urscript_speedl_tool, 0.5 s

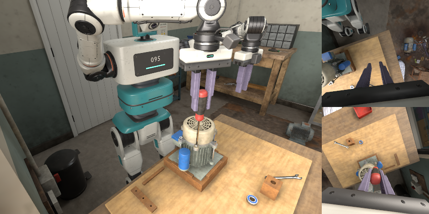R 113 261 472, 0 100 0, -97 0 -25, 29. L 352 327 738, 0 100 0, 83 0 56, 30. Base. Camera 597, -1 49 87, 100 2 0

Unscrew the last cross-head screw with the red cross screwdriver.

speedl(in_tool([0.000, 0.002, 0.012, 0.00, 0.00, 1.21]), a=5) # right
rq_move(254) # right
speedl(in_tool([0.000, 0.000, 0.000, 0.00, 0.00, 0.00]), a=5) # left
rq_move(196) # left
set_base([0.000, 0.000, 0.000])
